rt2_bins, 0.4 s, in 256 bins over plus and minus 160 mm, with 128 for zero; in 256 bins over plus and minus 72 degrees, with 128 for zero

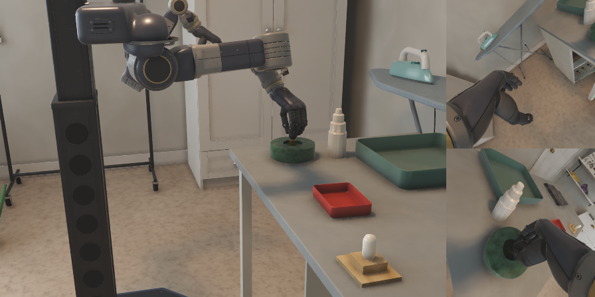R 517 19 885, 0 0 -100, 63 -78 0, 18, tips 15 32 124, 21 66 125, 4 65 125, -12 61 122, -28 64 109. L 347 448 1047, 0 0 -100, -100 0 0, 73, tips 15 -3 124, 21 -91 125, 4 -91 125, -12 -92 122, -28 -93 108. Base. Camera -3 -1386 1312, 20 93 -31, 98 -21 -2

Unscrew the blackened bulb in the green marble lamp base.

0 127 128 128 128 128 212 248 128 131 127 128 126 127 128 126 127 128 127 128 128 126 128 128 128 128 128 128 128 59 128 128 128 128 128 128 128 128 128 128 128 128 128 128 128 128 128 128
